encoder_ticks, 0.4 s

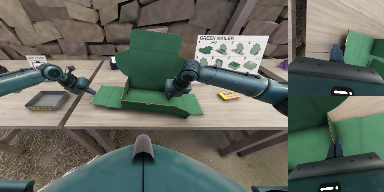R joints 78 45 -82 113 66 -82 71, 482 -150 826, 33 8 -94, -4 -99 -10, 2. L joints 87 68 -96 100 96 -53 27, 519 296 817, 35 -35 -87, -9 -94 34, 0. Torso joints 276. Base. Head 0 46. Camera 110 0 1205, 70 0 -72, -1 -100 0
2938,2562,1121,3336,2801,1119,2860,2,3035,2820,961,3181,3135,1442,2358,0,276,0,0,2048,2044,2569

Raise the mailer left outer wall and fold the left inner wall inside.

2935,2567,1122,3339,2799,1128,2860,0,3034,2817,959,3184,3129,1443,2366,0,276,0,0,2048,2043,2569
